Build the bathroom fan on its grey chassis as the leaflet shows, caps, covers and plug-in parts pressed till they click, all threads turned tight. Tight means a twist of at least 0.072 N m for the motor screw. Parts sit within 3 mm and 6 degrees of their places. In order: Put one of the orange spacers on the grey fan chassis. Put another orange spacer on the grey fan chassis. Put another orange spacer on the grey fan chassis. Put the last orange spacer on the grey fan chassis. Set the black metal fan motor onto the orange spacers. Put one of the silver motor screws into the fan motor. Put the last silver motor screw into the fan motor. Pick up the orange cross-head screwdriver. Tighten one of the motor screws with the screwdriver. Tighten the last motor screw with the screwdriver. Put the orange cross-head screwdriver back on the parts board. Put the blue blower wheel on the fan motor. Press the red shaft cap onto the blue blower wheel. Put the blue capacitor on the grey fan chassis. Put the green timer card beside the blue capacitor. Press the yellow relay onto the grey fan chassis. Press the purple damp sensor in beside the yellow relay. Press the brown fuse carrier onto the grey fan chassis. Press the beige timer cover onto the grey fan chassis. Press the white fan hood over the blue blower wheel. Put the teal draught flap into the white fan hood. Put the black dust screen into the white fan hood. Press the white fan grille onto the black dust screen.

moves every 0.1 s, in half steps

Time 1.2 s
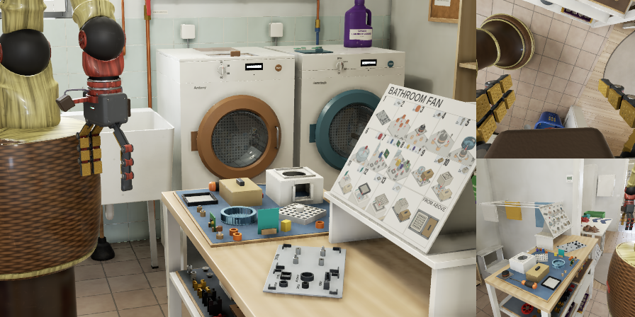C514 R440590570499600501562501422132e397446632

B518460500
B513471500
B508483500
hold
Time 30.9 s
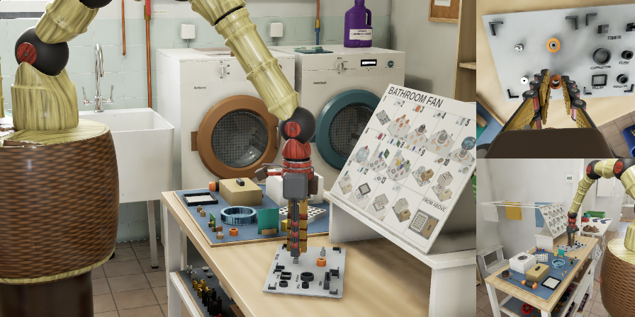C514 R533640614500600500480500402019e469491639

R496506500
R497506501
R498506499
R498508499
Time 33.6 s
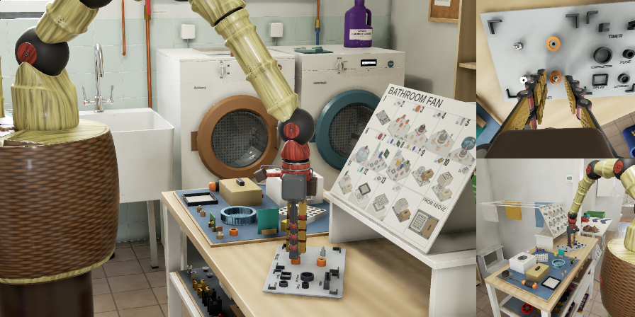C514 R532640615500600500480500402030e468490639

R434466531
R420476544
R415488557
R421494564
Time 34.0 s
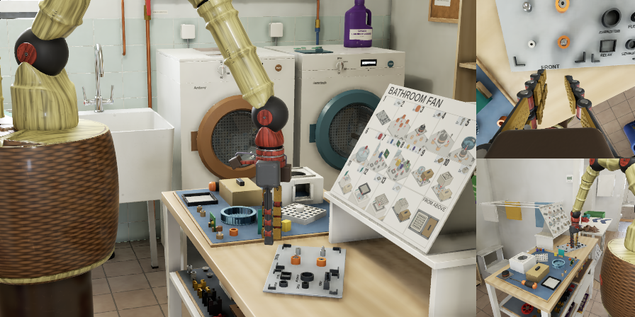C514 R517635624501600500480500402030e461479643

R427498574
R434500579
R444502586
R453502590
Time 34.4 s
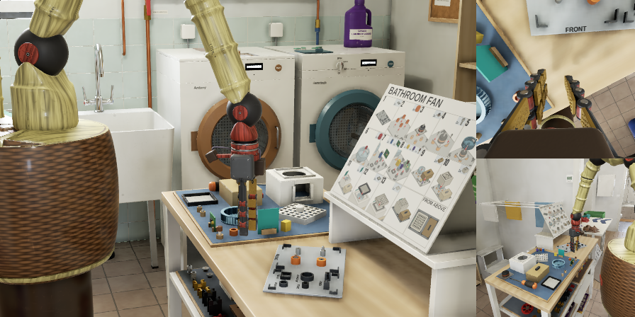C514 R503636640501600499480499402030e456473652

R464504591
R473504585
R483506565
R489508541
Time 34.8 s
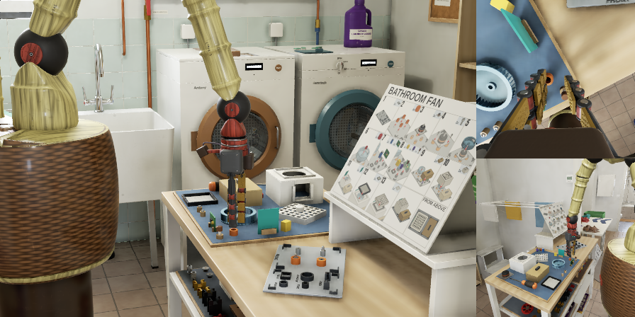C514 R498637657500600499480499402030e456472663

R496504518
hold
R498496499
hold
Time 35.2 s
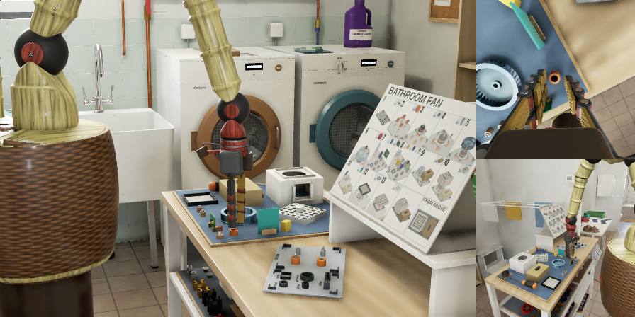C514 R498638659500600500480500402030e457473664

R496500503
R496510503
R496520503500500500480
R496526503
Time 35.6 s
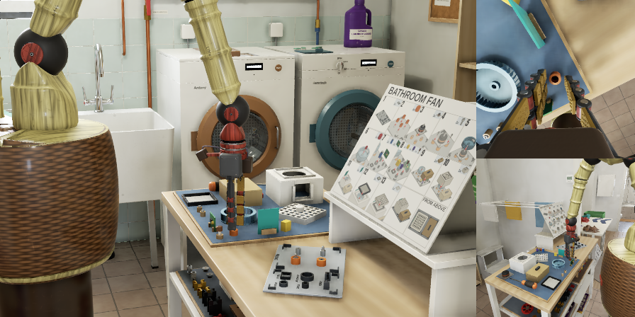C514 R497641660500600500480500402030e458475664

R497524501
R496514500
hold
hold
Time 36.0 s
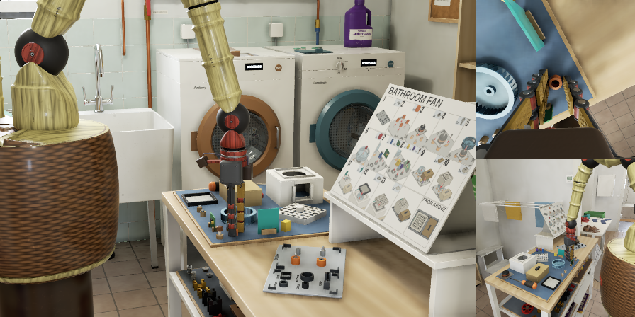C514 R498645660500600500480500402022e460478664

hold
hold
hold
hold
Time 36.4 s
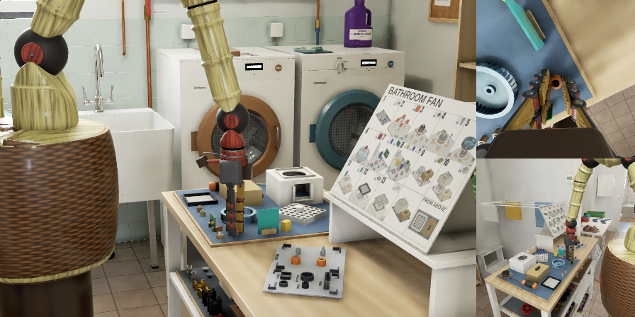C514 R497644660500600500480500402019e460478664

R499482497
R503468488
R518458467501492498500
R531462444500486500500
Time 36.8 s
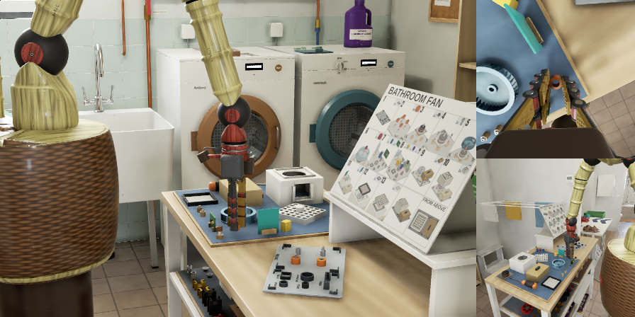C514 R499640657501600500482500402019e458474662

R549472428500480500500
R564482422499476502500
R574488424497474501500
R579490431498474499500
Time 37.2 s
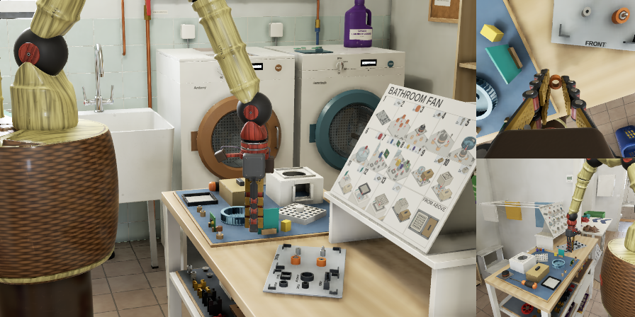C514 R512636641499600501499501400019e460476653

R583492442499474497500
R588492449499474497500
R595494459498474499500
R598496467498476499500
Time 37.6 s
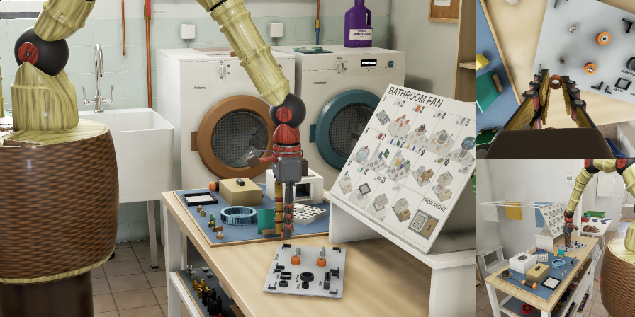C514 R531635630499600501518501402019e467484647

R593498477499478497500
R582500486499480497500
R556504493499486497500
R530508497
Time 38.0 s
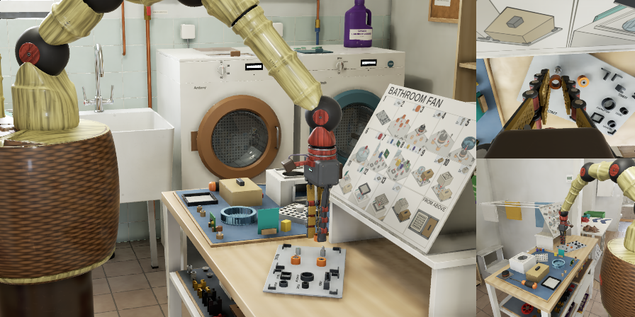C514 R549636626499600500531501405019e474495646

R509506500
R500498500499500497500
hold
hold
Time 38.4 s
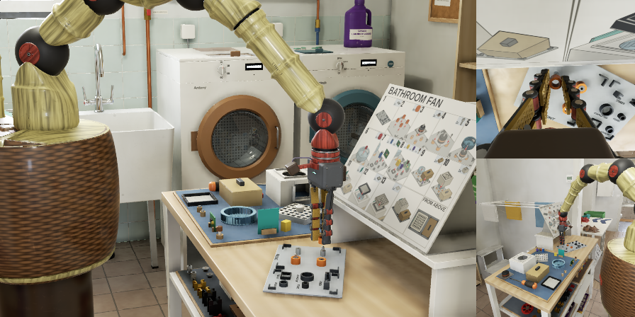C514 R550637626500600500532500405019e475496646

R497498501
hold
R497500501
hold
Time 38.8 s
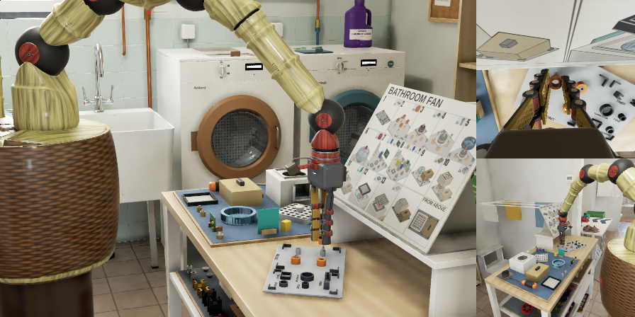C514 R550638626500600500532500405019e475496646

R496500500
R496500498
R496502498
R498502499
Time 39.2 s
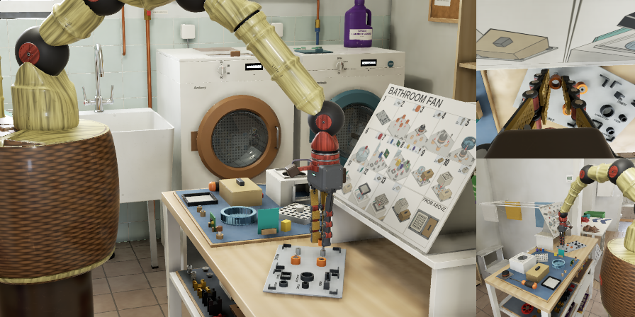C514 R550639626500600500532500405019e475497646

R497502501
R497504501
R497506501
R497508501
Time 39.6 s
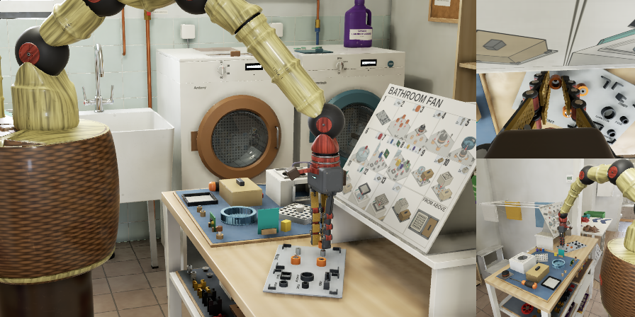C514 R550640626500600500532500405019e476498646

R497508501
R497508501
R497506501
R496506500
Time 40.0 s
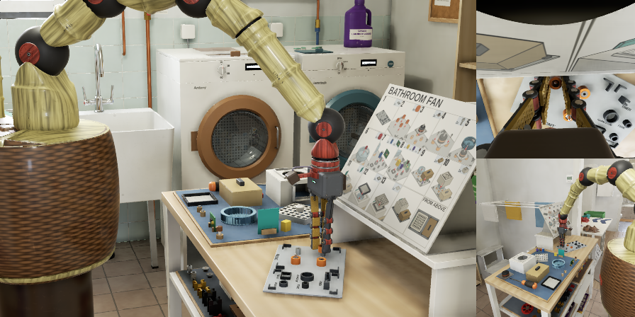C514 R550643626500600500532500405019e477500646

R496506500
R496508500
R497508501
hold
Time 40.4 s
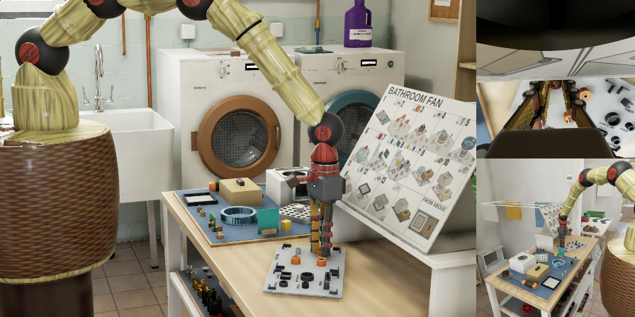C514 R550645626500600500532500405019e477502646

hold
R497496501
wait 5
R496494500500500500511
hold
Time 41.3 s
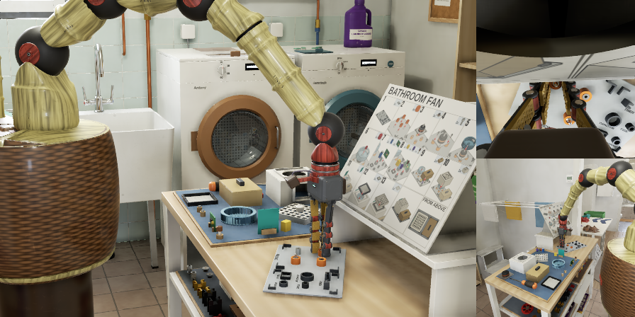C514 R550645626500600500532500405019e477502646

hold
hold
hold
hold
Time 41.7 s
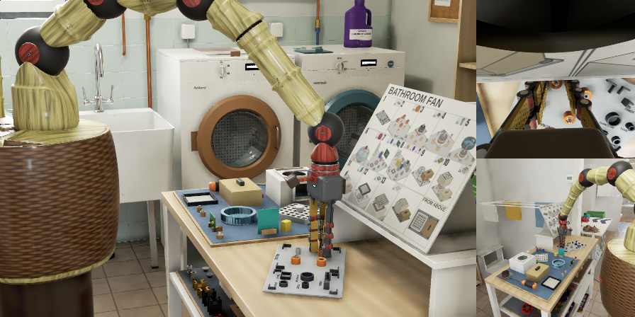C514 R550645626500600500532500405030e477502646

hold
hold
R497476501
R494456504
R488442512501510498500
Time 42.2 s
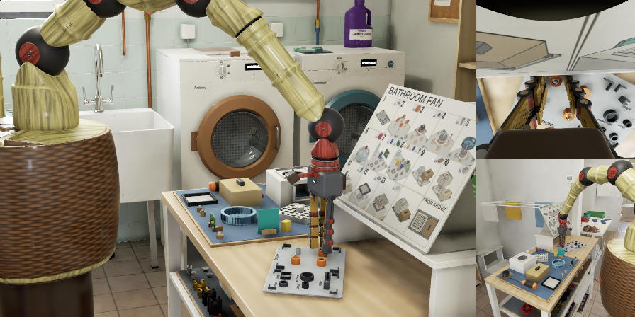C514 R550641626500600500532500405030e476498646

R477444525500522500500
R475450530500532500500
R476460533502536501500
R476468533502538501500
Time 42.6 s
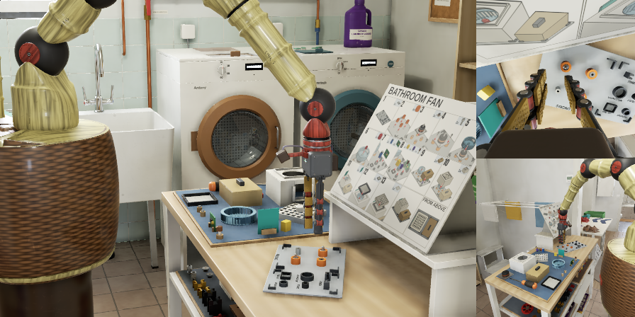C514 R546631632501600500512500401030e472488650

R477470531502540501500
R477472531500540500500
R477474534500540500500
R477476535502540501500
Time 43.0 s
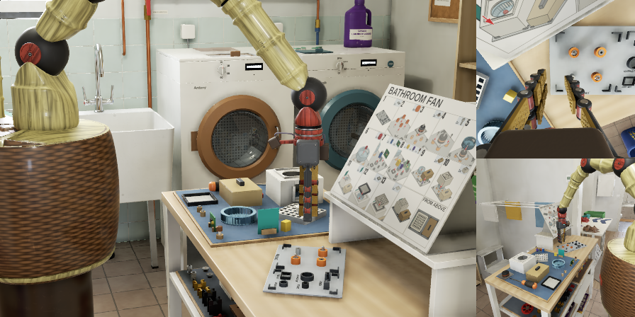C514 R541626639501600499483500401030e468482654

R479478534502540501500
R481478535502540501500
R483478536502540501500
R483480536502540501500
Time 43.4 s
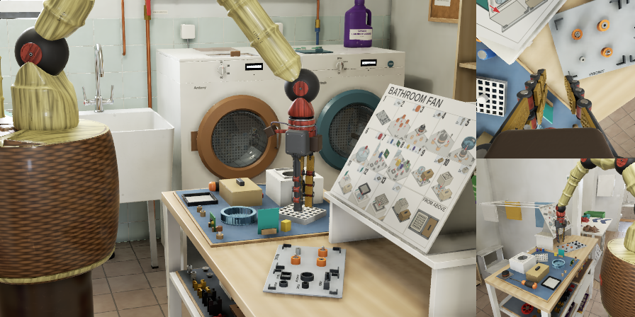C514 R538622646501600500455500411030e465477658

R485480537500540500500
R487480538500540500500
R489480537502540501500
R495480539502540501500
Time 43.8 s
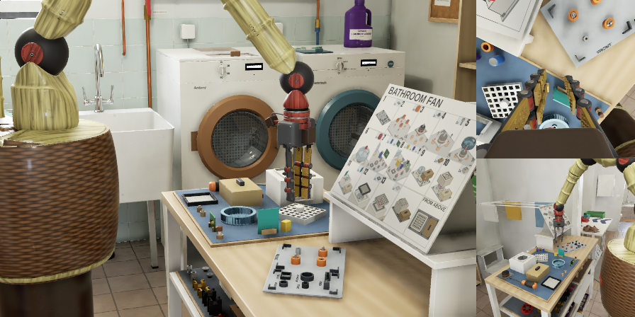C514 R536619654501600500431500428030e463473662

R497482539502540501500
R504480539500538500500
R507480537500538500500
R512478535500540500500
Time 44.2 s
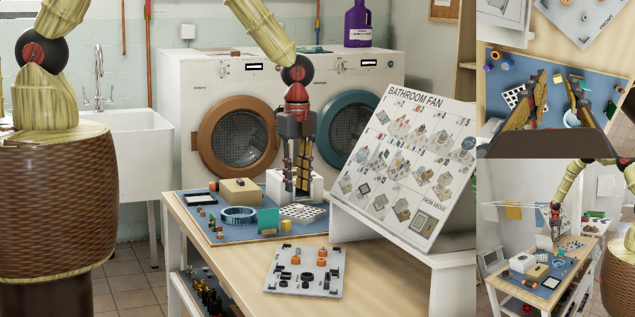C514 R537616662500600500413500450030e462472667

R518480533502540501500
R524480529503540499500
R526480525501540498500
R527480522500540500500
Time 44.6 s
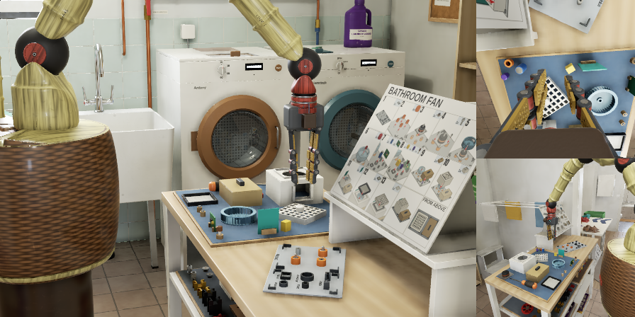C514 R542612668501600500403501478030e463472670

R530480521500540500500
R534480516501540498500
R533480515501540498500
R532480513502540501500
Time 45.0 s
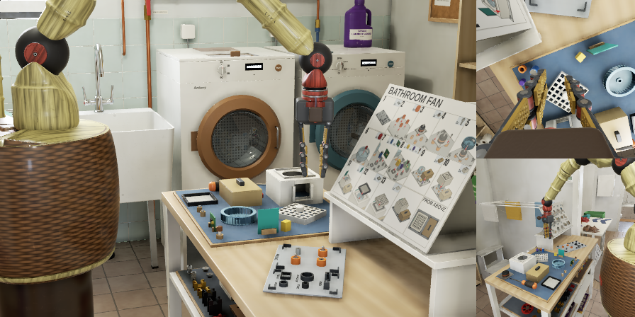C514 R549609671500600500400500507030e466474672

R532478511502540501500
R533482509500540500500
R536482508501538498500
R534480507501538498500
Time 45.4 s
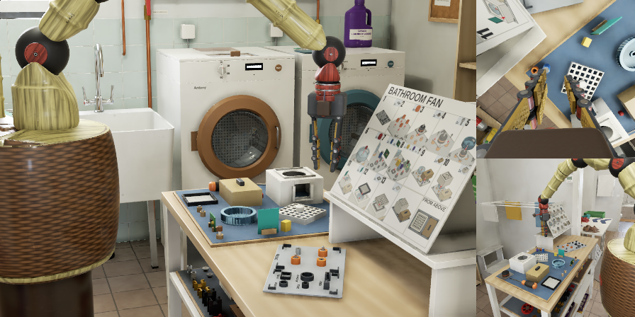C514 R557605673500600500406500535030e469477672

R533480505501540498500
R536480504501540498500
R534484503500540500500
R536482504500540500500
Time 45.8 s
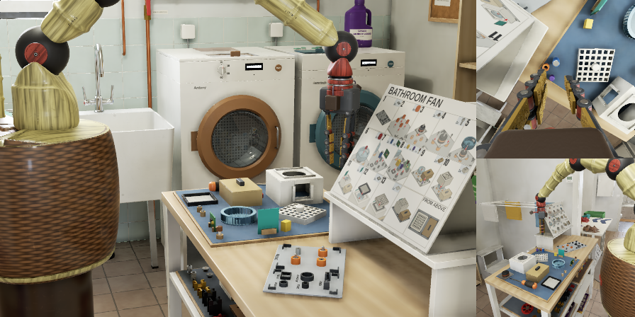C514 R565602674500600500420500561030e473481673

R534484503500538500500
R532488502499530497500
R526492501499522497500
R515494501501512498500
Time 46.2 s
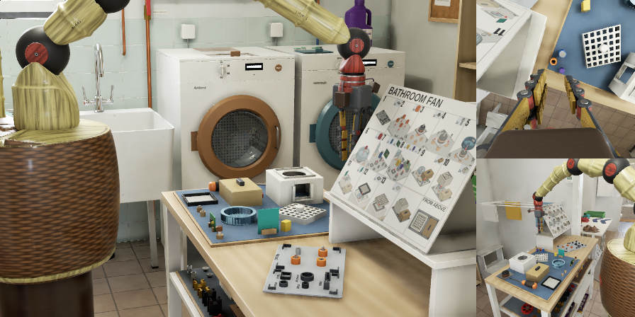C514 R572601675500600500436500577030e476486673

hold
hold
hold
R496512500
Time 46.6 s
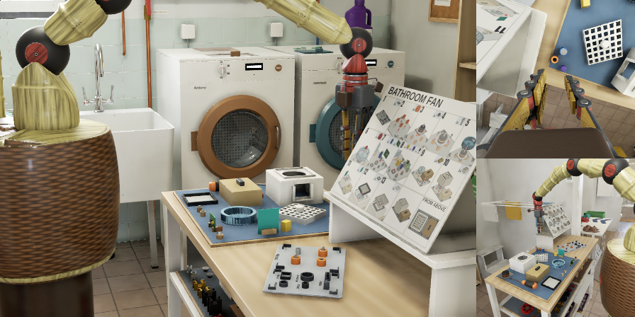C514 R573600675500600500438500578030e477486673

R496534498
R496564498
R497582496
R495598497
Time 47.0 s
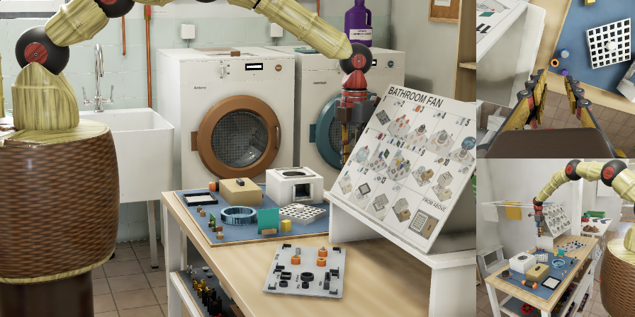C514 R573613674500600500438500578030e480494673

R495600497
R496598500
R496592500
R496576500
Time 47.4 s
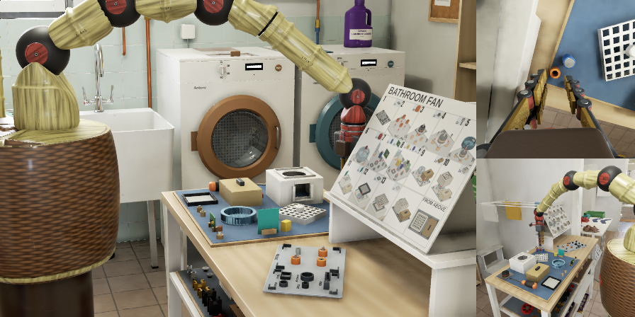C514 R573634674500600500437500578030e484507673

R496554500
R497534501
R497522501498500499480
R496510498
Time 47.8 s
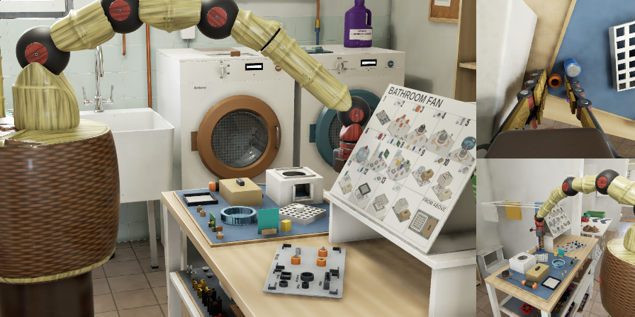C514 R573644674500600500438500578030e486514673

R499500497
R499494497501500498500
hold
hold
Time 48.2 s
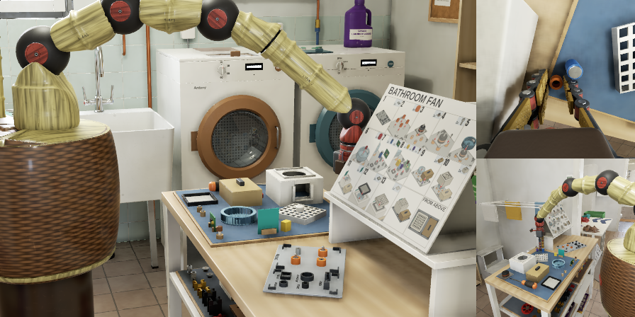C514 R574644673500600500437500578023e486515673

hold
hold
R497496501
hold
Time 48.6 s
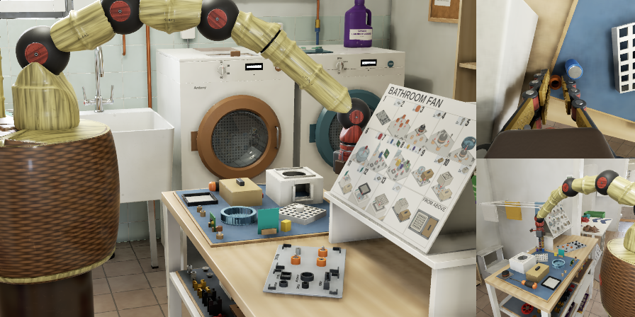C514 R574644673500600500437500578019e486515673

hold
R494478504
R489460508
R483436508500498500500
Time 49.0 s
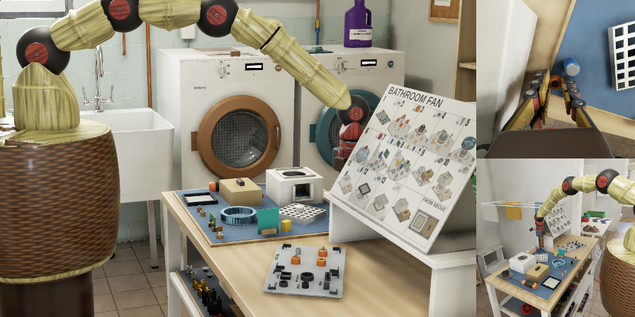C514 R573641674501600500437501578019e485511673

R470428503500496500500
R457430502500492500500
R441444499499486502500
R427462496499480502500
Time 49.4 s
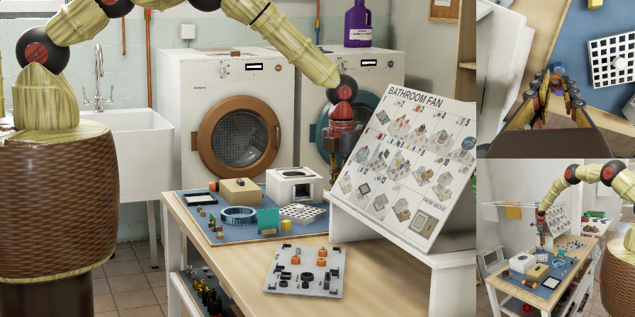C514 R565628675501600500433501574019e479496673

R416476491501476503500
R404490479501474503500
R402498465499472502500
R406506447499470502500
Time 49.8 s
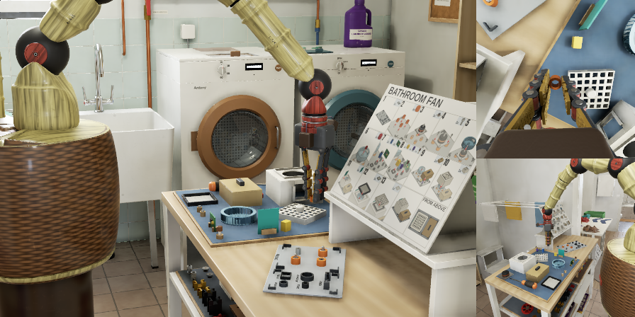C514 R546626671501600500420501560019e470482671

R418510430499470502500
R440512412499470502500
R463512401499470502500
R483510395499470502500
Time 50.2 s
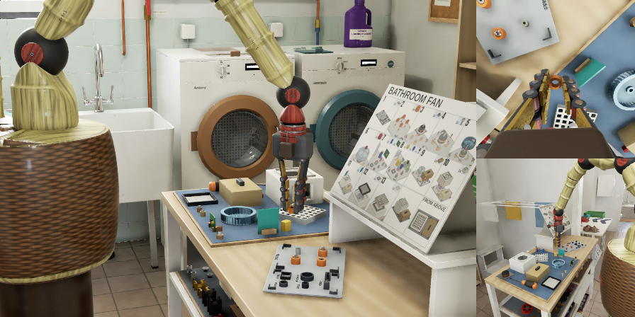C514 R534629654501600501409500541019e466479661

R497514395497470501500
R508516400498472499500
R511522412498476499500
R510524441498486499500
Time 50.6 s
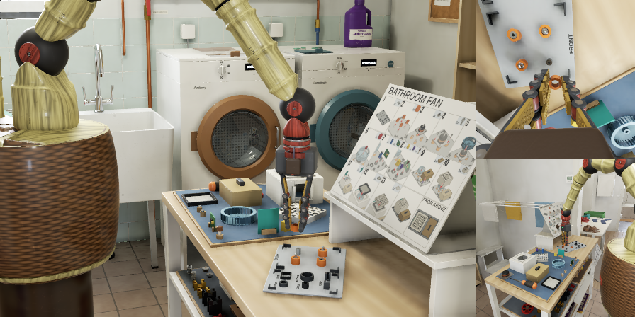C514 R535633633500600501403500522019e468484649

R506524469498494499500
R501514489
hold
hold
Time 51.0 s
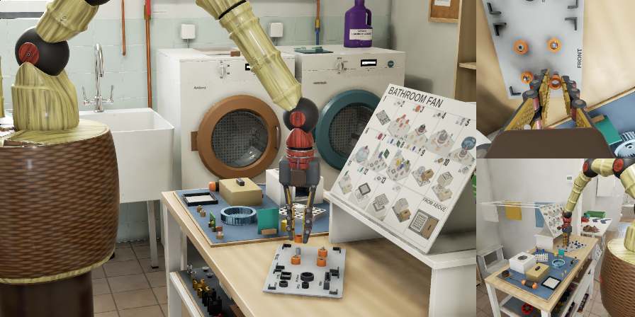C514 R536637628500600500402500520019e469488647

hold
hold
R498498499
R497500501
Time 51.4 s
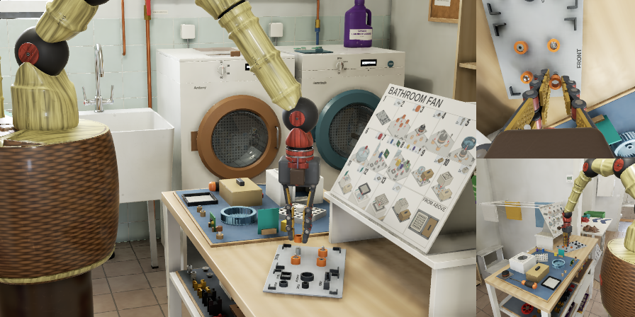C514 R536637628500600500402500520019e469488647

R496502500
R496502500
R496502498
R496500498
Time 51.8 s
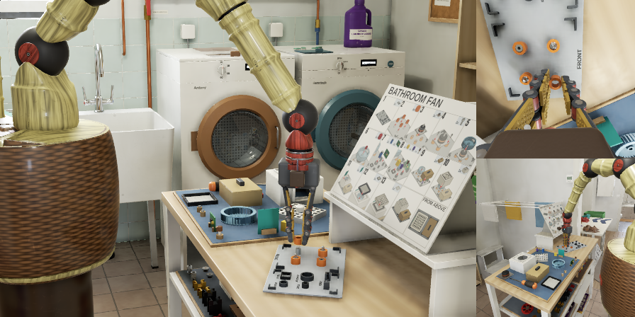C514 R536638628500600500402500520019e470489646

R496502500
R497502501
R497506501
R497506501
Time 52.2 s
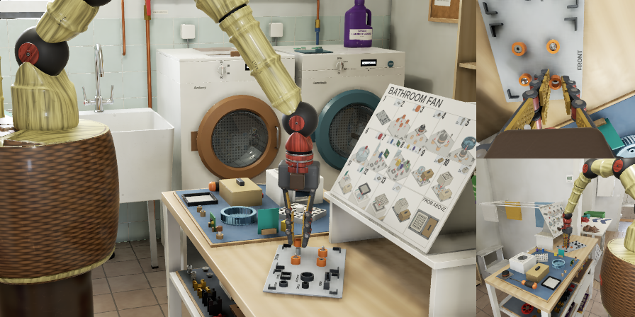C514 R536640628500600500402500520019e470490646

R496508500
R497506501
R497508501
R497508501
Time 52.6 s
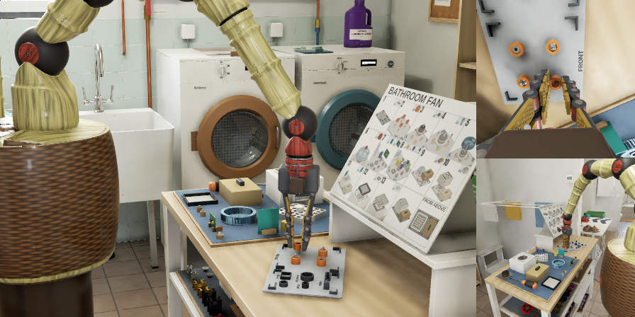C514 R536642628500600500402500520019e471491646

R498508499
R498506499
R498506499
R497506501
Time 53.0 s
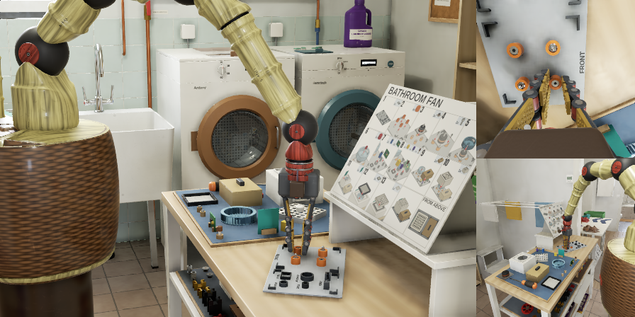C514 R536644628500600500402500520019e471493646

hold
R497496501
hold
hold
